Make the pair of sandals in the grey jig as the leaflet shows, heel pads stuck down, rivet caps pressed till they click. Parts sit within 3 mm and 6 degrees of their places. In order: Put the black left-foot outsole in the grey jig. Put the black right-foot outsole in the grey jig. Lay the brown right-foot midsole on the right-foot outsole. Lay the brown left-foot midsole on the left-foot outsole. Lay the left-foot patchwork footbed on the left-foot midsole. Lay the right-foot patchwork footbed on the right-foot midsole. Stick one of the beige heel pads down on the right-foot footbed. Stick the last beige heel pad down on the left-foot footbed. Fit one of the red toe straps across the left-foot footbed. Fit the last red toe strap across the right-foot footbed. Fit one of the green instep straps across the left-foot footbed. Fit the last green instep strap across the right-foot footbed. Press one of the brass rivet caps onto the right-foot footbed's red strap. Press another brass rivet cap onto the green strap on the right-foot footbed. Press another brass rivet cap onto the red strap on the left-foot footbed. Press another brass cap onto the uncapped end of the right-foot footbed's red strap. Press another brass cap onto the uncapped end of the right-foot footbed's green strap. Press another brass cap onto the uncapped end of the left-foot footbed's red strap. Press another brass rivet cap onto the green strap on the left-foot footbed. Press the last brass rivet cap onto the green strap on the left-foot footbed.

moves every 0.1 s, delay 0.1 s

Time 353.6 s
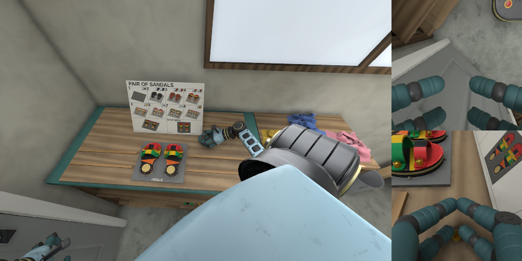C553 R508669358413549506506499600000t518494630i519507631m481510631r481489631e567615284 L392652236489598513563517424022t519519609i519481609m481481609r481519609e452618178 E460553

R503501499501500514500
R503501499501500514500
R502501499501500513500
R502501499501500512500
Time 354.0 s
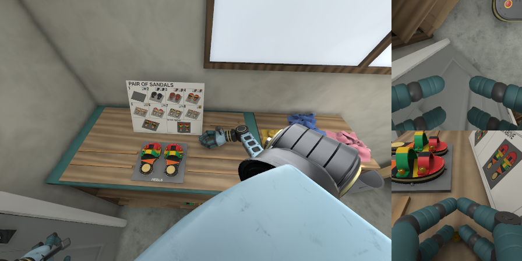C553 R509669358406534506506500600000t518494630i519507631m481510631r481489631e564615286 L392652236489598513563517424022t519519609i519481609m481481609r481519609e452618178 E460553

R502501499501500512500
R502501499501500511500
R502501499501500510500
R501502499501500508500
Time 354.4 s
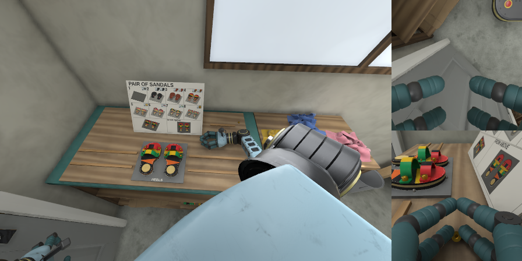C553 R509669358403522506506499600000t518494630i519507631m481510631r481489631e561616290 L392652236489598513563517424022t519519609i519481609m481481609r481519609e452618178 E460553

R501502499501500507500
R501502499500500505500
hold
hold
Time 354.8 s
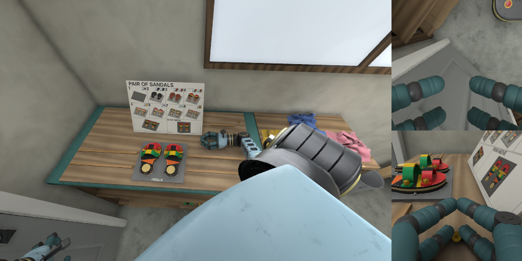C553 R509669358401514506506499600000t518494630i519507631m481510631r481489631e559615293 L392652236489598513563517424022t519519609i519481609m481481609r481519609e452618178 E460553

hold
hold
hold
R501500499
R503501499
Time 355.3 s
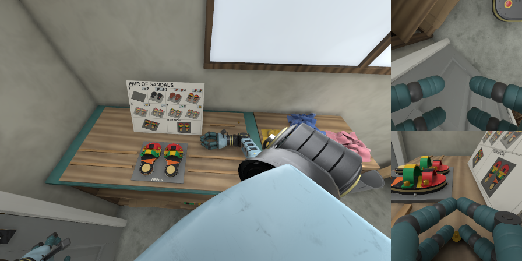C553 R509669358401513506506499600000t518494630i519507631m481510631r481489631e559615294 L392652236489598513563517424022t519519609i519481609m481481609r481519609e452618178 E460553

R504501499
R505501499
R505501499
R505501499
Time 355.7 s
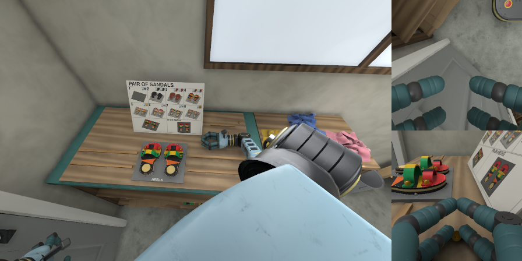C553 R511669358401513506506499600000t518494630i519507631m481510632r481489631e559615294 L392652236489598513563517424022t519519609i519481609m481481609r481519609e452618178 E460553

R505501499
R504501499
R503501499
Rt500503499i500496498
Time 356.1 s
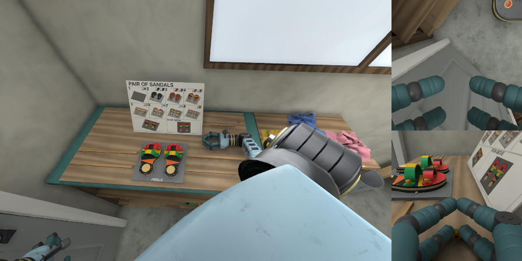C553 R512669358401513506506499600000t518494630i519507631m481510632r481489631e559615294 L392652236489598513563517424022t519519609i519481609m481481609r481519609e452618178 E460553

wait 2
Rt500502499
hold
R500500499
Ri500497499
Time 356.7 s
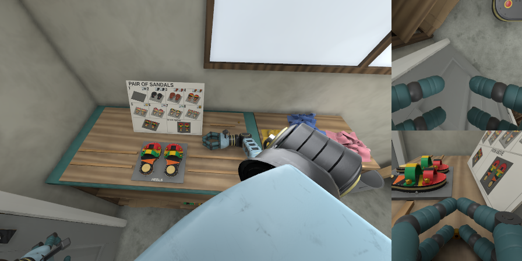C553 R512669358401513506506499600000t518494630i519507630m481510632r481489631e560615294 L392652236489598513563517424022t519519609i519481609m481481609r481519609e452618178 E460553

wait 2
Rt500501499
Rt500498500i500500499m500497498r500502499
Rt500491500i500507500m500504499r500496499
Rt500488501i500512501m500508500r500493500
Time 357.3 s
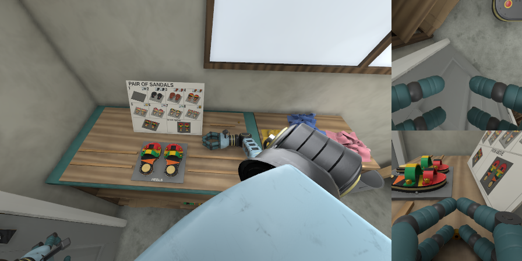C553 R512669358401514506506499600000t518492630i519507630m481510631r481489631e560615294 L392652236489598513563517424022t519519609i519481609m481481609r481519609e452618178 E460553

Ri500511501m500509500r500492500
hold
R501499499m500503500r500497500
hold
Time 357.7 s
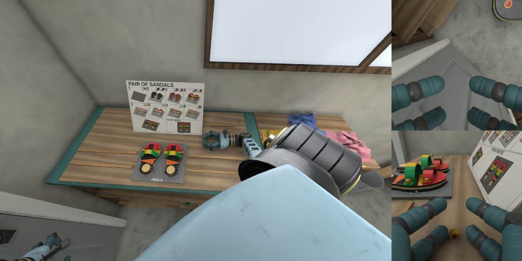C553 R512669357401514506506500600021t518481631i519518631m481519631r481481631e560615293 L392652236489598513563517424022t519519609i519481609m481481609r481519609e452618178 E460553

hold
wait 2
R500498499500500497500
R499497499500500494500
R498496499500500490500
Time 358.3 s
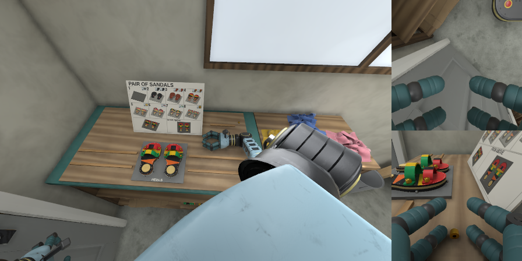C553 R512669357401515506506500600021t518481631i519519631m481519631r481481631e560615293 L392652236489598513563517424022t519519609i519481609m481481609r481519609e452618178 E460553

R498496499499500487500
R497496500499500484500
R497497500499501482500
R496497499499501480500
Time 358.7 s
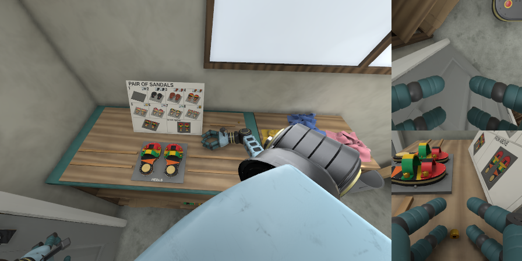C553 R511668358406533506506500600022t518481631i519519631m481519631r481481631e565615286 L392652236489598513563517424022t519519609i519481609m481481609r481519609e452618178 E460553

R496497499499500480500
R496497499499500480500
R496498499499500481500
R496498500499501481500
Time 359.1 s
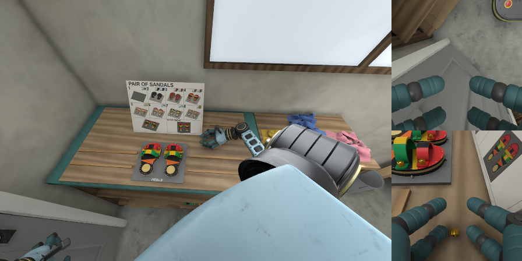C553 R510668358415553505506500600022t518481631i519519631m481519631r481481631e569614283 L392652236489598513563517424022t519519609i519481609m481481609r481519609e452618178 E460553

R496499500499501480500
R496499500499500480500
R496499499499500480500
R496499500499500480500
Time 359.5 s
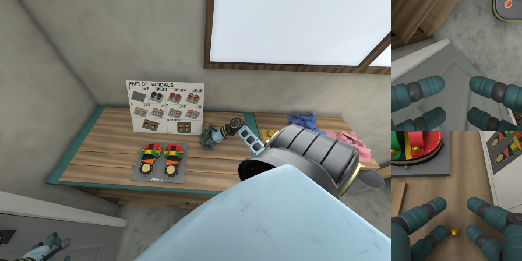C553 R509669358429570505507500600022t518481631i519519631m481519631r481481631e573612285 L392652236489598513563517424022t519519609i519481609m481481609r481519609e452618178 E460553

R496500500499500480500
R496500499499500480500
R496501499499500480500e501493519
R496500499499500479500e498494521
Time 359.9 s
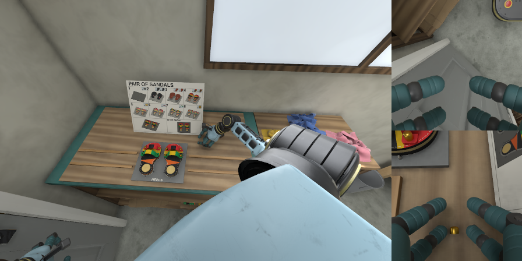C553 R508669358444583504507500600022t518481631i519519631m481519631r481481631e574610288 L392652236489598513563517424022t519519609i519481609m481481609r481519609e452618178 E460553

R496500500499500480500
R497500500499500482500
R498501500499500485500
R498500499499500487500
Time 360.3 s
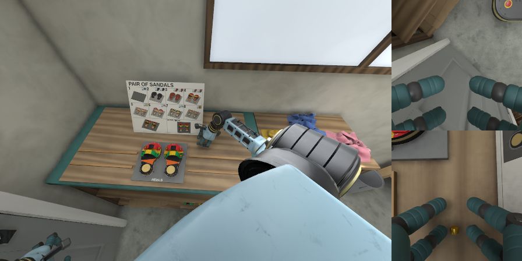C553 R507670358465593503506499600022t518481631i519519631m481519631r481481631e572609295 L392652236489598513563517424022t519519609i519481609m481481609r481519609e452618178 E460553

R498500499499500489500
R499500499
R500500499500500496500
hold
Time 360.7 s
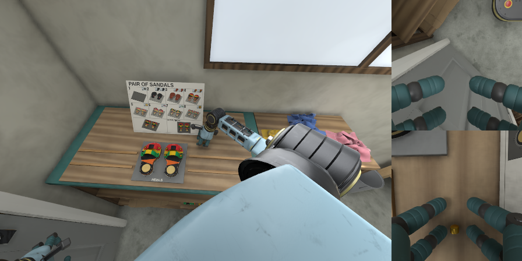C553 R507671358473596502506500600022t518481631i519519631m481519631r481481631e570609298 L392652236489598513563517424022t519519609i519481609m481481609r481519609e452618178 E460553

hold
hold
R499501497499500497500
R499502496499499495500
R499504496499499494500
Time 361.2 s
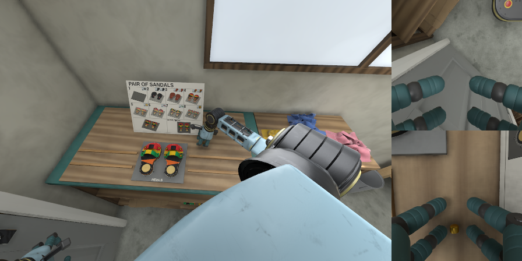C553 R507671358476597502506500600022t518481631i519519631m481519631r481481631e569609299 L392652236489598513563517424022t519519609i519481609m481481609r481519609e452618178 E460553

R499504498500500495500
R499503498500500497500
hold
hold
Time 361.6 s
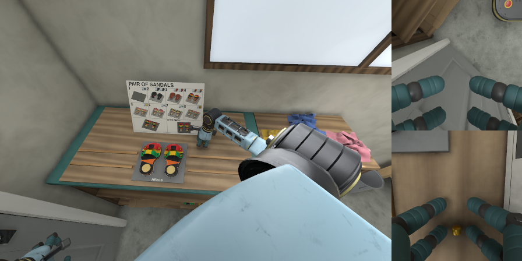C553 R507672357481598502506500600022t518481631i519519631m481519631r481481631e568609300 L392652236489598513563517424022t519519609i519481609m481481609r481519609e452618178 E460553

hold
Rt500505500i500494500m500495500r500505500
hold
Rt500505500
